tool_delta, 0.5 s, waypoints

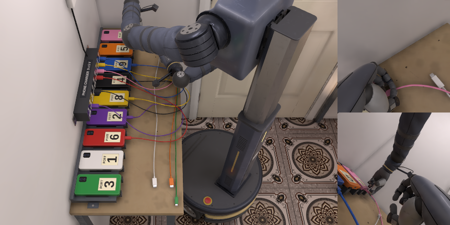R -45 1062 1091, -25 58 77, -34 -80 49, 0, tips 17 36 106, 18 58 108, 7 43 74, -10 40 66, -21 39 60. L -142 1122 1250, 6 95 -32, 9 -32 -94, 0, tips 18 -42 107, 19 -53 108, 7 -46 62, -10 -43 55, -22 -42 50. Base. Camera 1144, 0 82 58, 100 0 0

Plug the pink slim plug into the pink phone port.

R487499495512506493499t500500500i500500499m500500500r500500499l500500500 L500501502500500499500t500506499i500495499m500502508r500502508l501503508 B500500500
